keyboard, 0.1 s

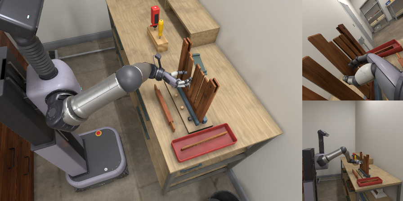R 176 693 585, 96 2 30, 29 11 -95, 24, tips 13 19 105, 20 54 105, 5 56 105, -8 36 47. Base. Camera 877, 1 84 55, 100 -1 0

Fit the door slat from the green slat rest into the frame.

> f1 w1 x15
